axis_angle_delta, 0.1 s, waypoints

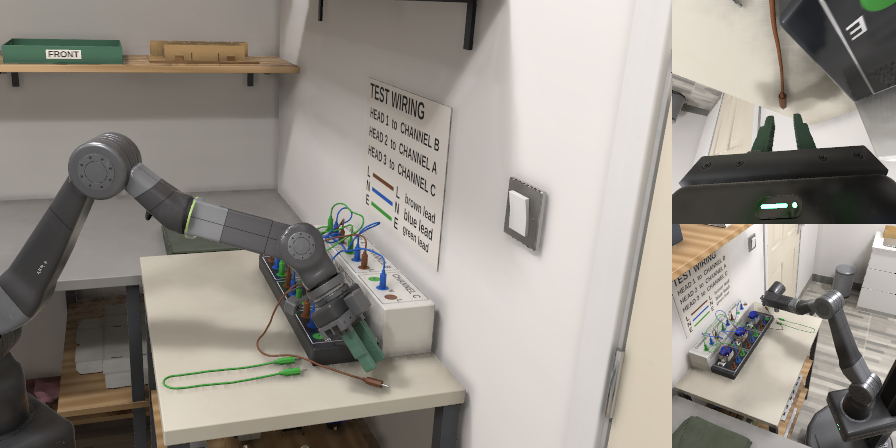R 406 -662 49, 14 -61 -78, 97 24 -1, 27. Base. Camera -481 -1269 636, 75 59 -31, 63 -78 4

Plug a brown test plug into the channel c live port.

position: 0.2 -0.3 -2.8; rotation: 0.77 0.18 -0.61 3.3
base: 0.1 -0.1 0.0
